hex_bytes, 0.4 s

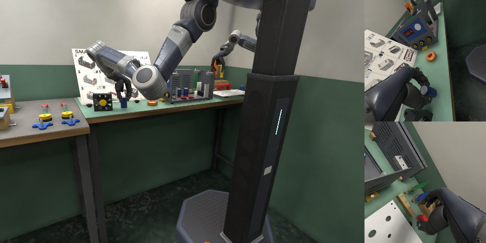R 251 113 1389, 17 96 20, -75 -1 66, 42, tips 15 18 124, 24 75 126, 6 75 126, -10 40 66, -22 39 60. L -267 229 926, 0 100 0, -45 0 -89, 21, tips 16 -29 124, 24 -64 125, 7 -67 125, -10 -40 61, -21 -40 55. Base. Camera 1104, 2 34 94, 100 -5 0

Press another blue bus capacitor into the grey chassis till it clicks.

42C6D9A878046CB81490580080080080080080080080080080080080080080080082879F4687FE7FF82BEDE8027DE7E77F88187F97FB8107F98027FA7E17F57FB7DE800800800
